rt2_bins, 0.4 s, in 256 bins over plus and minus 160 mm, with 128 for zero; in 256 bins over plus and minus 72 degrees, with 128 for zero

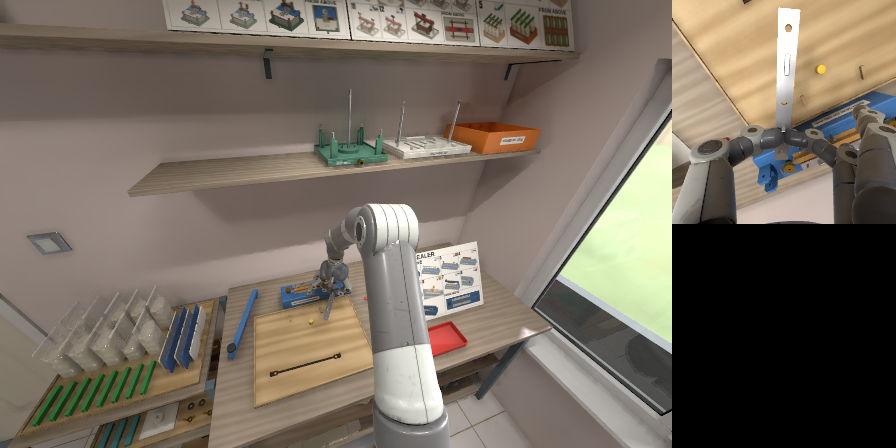R 655 -45 136, 2 6 -100, 49 87 6, 0, tips 0 -13 157, 30 98 175, 0 9 159, -30 94 176. Base. Camera 26 131 886, 81 -25 -53, -29 -96 0

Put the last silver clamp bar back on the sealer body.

0 161 139 128 127 129 81 255 128 128 128 128 128 128 128 128 128 128 128 128 128 128 128
